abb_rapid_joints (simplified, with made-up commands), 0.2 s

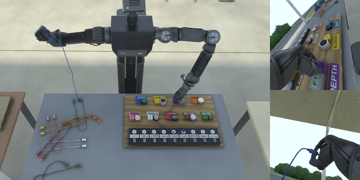R joints -37 63 84 121 134 -22 -17, 362 -414 653, 85 52 -10, 20 -13 97, 3, tips 15 28 90, 15 48 91, 5 38 53, -9 36 47, -18 35 43. L joints 36 93 -87 120 113 -11 -58, 299 321 54, -1 -6 -100, -65 76 -4, 15, tips 13 -20 104, 13 -59 105, 5 -37 62, -8 -34 55, -17 -33 50. Torso joints 812. Base. Camera 1263 -53 1436, -61 4 -79, 4 100 3
T_ROB_R: MoveAbsJ [-37.1,62.7,84.4,121.5,134.0,-21.9,-17.1], v10, fine, tool0;
T_ROB_R: g_MoveTo 2.5;
T_ROB_R: Set_thumb [15.0,27.6,90.1];
T_ROB_R: Set_index [15.4,47.9,91.4];
T_ROB_R: Set_middle [5.4,37.6,52.8];
T_ROB_R: Set_ring [-8.7,36.0,47.3];
T_ROB_R: Set_little [-18.4,35.1,42.7];
T_ROB_L: MoveAbsJ [35.5,92.9,-87.4,119.5,112.6,-11.0,-58.3], v10, fine, tool0;
T_ROB_L: g_MoveTo 15.3;
T_ROB_L: Set_thumb [12.7,-19.8,104.4];
T_ROB_L: Set_index [12.5,-58.8,105.2];
T_ROB_L: Set_middle [5.4,-36.7,62.2];
T_ROB_L: Set_ring [-8.0,-33.6,55.1];
T_ROB_L: Set_little [-17.4,-33.0,49.7];
Set_torso [812.2];
Set_base [0.0,0.0,0.0];

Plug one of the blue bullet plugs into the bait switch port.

T_ROB_R: MoveAbsJ [-37.3,62.9,84.8,121.3,133.8,-21.7,-16.7], v20, fine, tool0;
T_ROB_R: g_MoveTo 0.0;
T_ROB_R: Set_thumb [15.0,33.6,88.1];
T_ROB_R: Set_index [16.6,41.2,88.1];
T_ROB_R: Set_middle [5.4,37.7,53.3];
T_ROB_R: Set_ring [-8.9,35.4,47.6];
T_ROB_R: Set_little [-18.1,35.1,42.6];
T_ROB_L: g_MoveTo 15.1;
T_ROB_L: Set_thumb [12.7,-19.9,104.4];
T_ROB_L: Set_index [11.9,-59.3,105.0];
T_ROB_L: Set_middle [5.3,-36.9,61.7];
T_ROB_L: Set_ring [-8.1,-33.7,54.4];
T_ROB_L: Set_little [-17.2,-32.5,49.3];
